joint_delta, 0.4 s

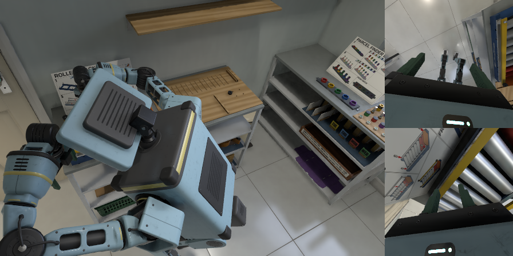R joints 117 50 -71 86 -95 104 129, 576 -346 902, 1 0 -100, -100 8 -1, 44. L joints 153 35 -86 109 -59 101 -101, 413 129 1066, 0 0 -100, 0 -100 0, 110. Torso joints 320. Base. Camera -65 527 1880, 7 -66 -75, -98 -18 7

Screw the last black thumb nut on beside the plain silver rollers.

R470718519706563490323500 L502500501499501502500500 T499 B500500500
